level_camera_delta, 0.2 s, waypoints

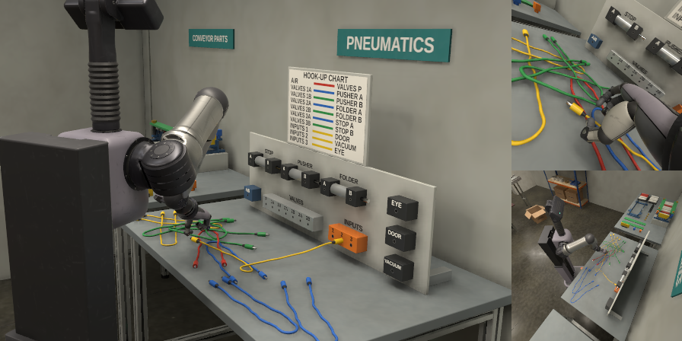R -176 595 1713, -11 94 32, 72 -14 68, 16, tips 14 20 90, 14 59 92, 5 36 62, -8 34 55. Base. Camera 1488, 0 23 97, 100 -1 0

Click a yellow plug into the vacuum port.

R500500501500500500499t500500500i500500500m499500500r500500499 B500499500
